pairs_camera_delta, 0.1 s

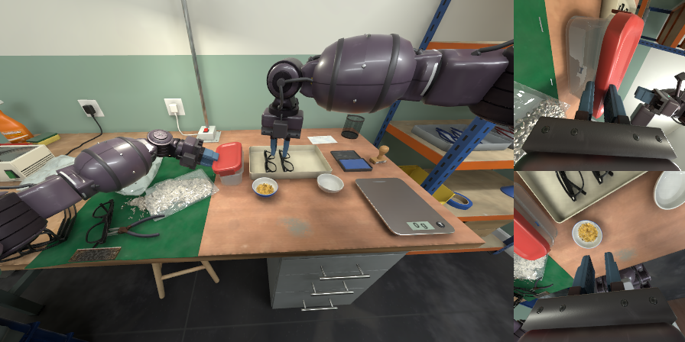R 63 -60 469, 0 78 63, 97 14 -18, 20. L -150 -39 597, 92 28 29, 40 -73 -55, 19. Camera 412, 0 -79 -62

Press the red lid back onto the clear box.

R: position x=+0 y=+0 z=+0 | L: position x=+3 y=+7 z=+5 rotation rx=+0.1 ry=+0.0 rz=+0.0 grip=-19
